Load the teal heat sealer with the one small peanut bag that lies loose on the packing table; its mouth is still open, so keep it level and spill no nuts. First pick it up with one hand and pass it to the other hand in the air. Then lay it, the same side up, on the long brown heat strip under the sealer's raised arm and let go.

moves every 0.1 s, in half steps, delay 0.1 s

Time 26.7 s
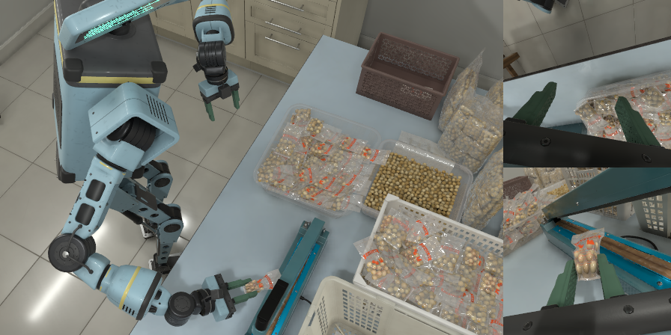C558 R502830357588533534536500407028e386789370 L478800490511598482584500555080e464740577

R504500491500506500500
R501500498
hold
hold
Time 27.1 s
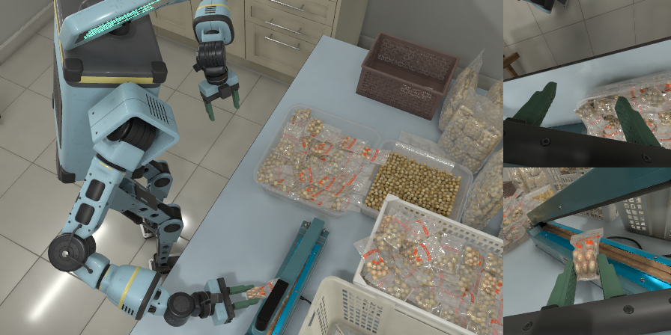C558 R502831355590533530532500405028e386789370 L478800490511598482584500555080e464740577

hold
hold
R521500508502500494500
R542502513504500488500
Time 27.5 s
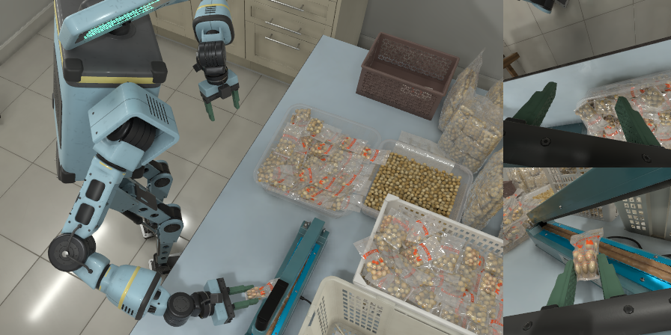C558 R503831355590532530532500405028e386789370 L478800490511598482584500555080e464740577

R553508516504500491500
R552514517
R549518518500500497500
R546520515e539512493
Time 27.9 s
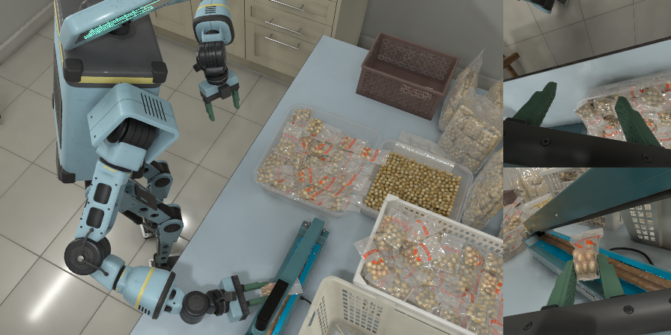C558 R515833359592526531532500405028e396797371 L478800490511598482584500555080e464740577

R533518512e531508495
R520516507e520508500
Re509506501
hold
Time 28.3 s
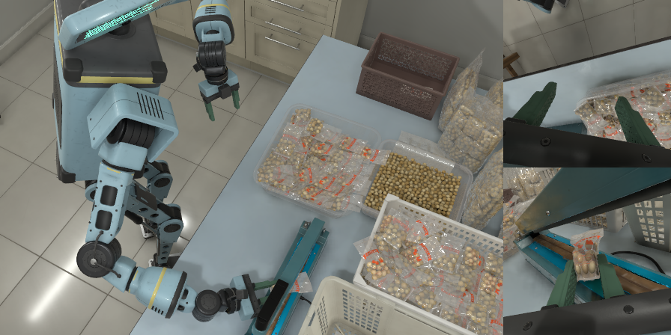C558 R520837361592525531532500405028e401799370 L478800490511598482584500555080e464740577

R500500500
hold
R500500500500500500526
hold
R500500497
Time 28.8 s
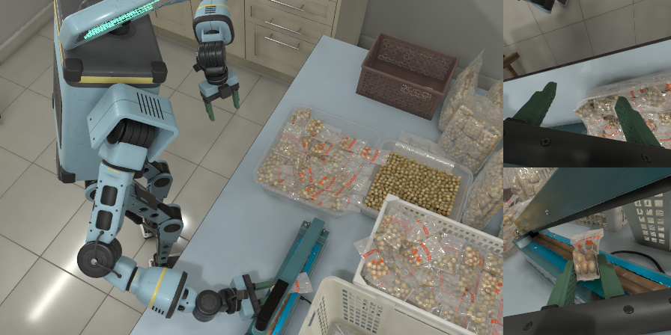C558 R520837361592526531532500405031e401799370 L478800490511598482584500555080e464740577

hold
hold
hold
R497500500
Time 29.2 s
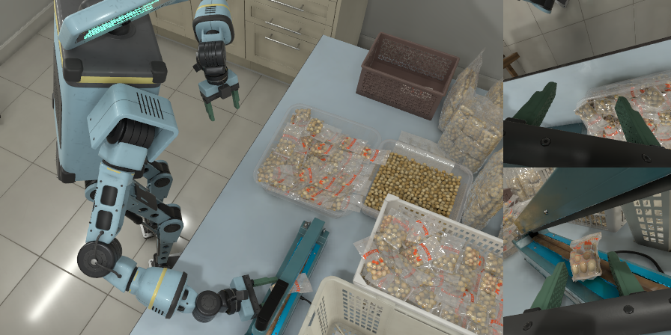C558 R520837360592526531532500405054e401799370 L478800490511598482584500555080e464740577

R483498496
R465494487
R450490481500500503500
R439484479499500504509
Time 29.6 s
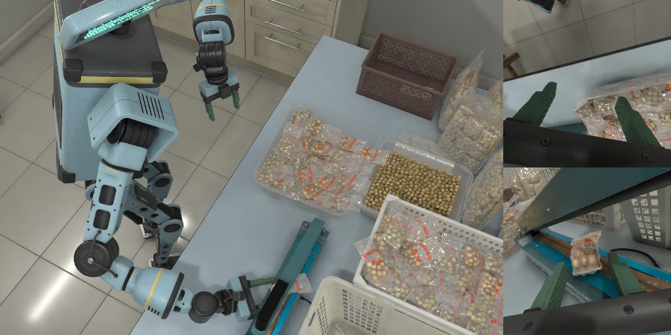C558 R516836359592526531532500405054e398798371 L478800490511598482584500555080e464740577

R434474475498500506500
R433462470497500510514
R432452468495498514500
R435446471494498515505e450434491
